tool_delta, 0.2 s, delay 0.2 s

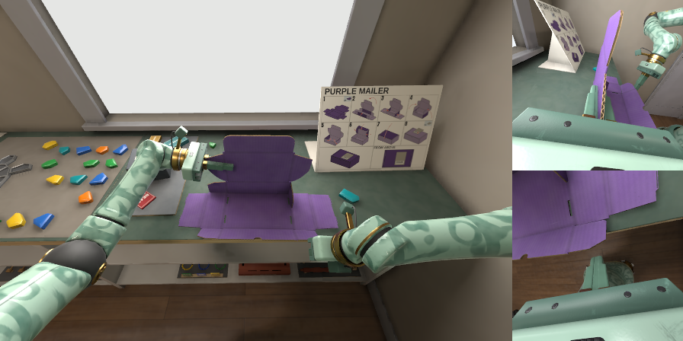R 152 511 195, -25 93 28, 97 24 6, 0. L -78 395 402, 98 18 -1, -1 5 -100, 3. Base. Head 0 46. Camera 1336, 0 72 69, 100 0 0

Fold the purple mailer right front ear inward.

R534508510500495501501 L499500500500500500498 B500500500
